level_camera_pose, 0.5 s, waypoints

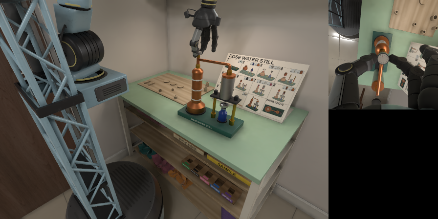R 152 182 813, -12 98 14, 64 -3 77, 25, tips 0 -26 175, 30 94 176, 0 23 177, -30 94 176. Base. Camera 1285, -3 52 86, 100 5 0
R538546453488598514564497577025t500500500i500500500m500500500r500500500 B500500500

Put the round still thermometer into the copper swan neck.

R538545453488598514564497577028t500499500m500502500
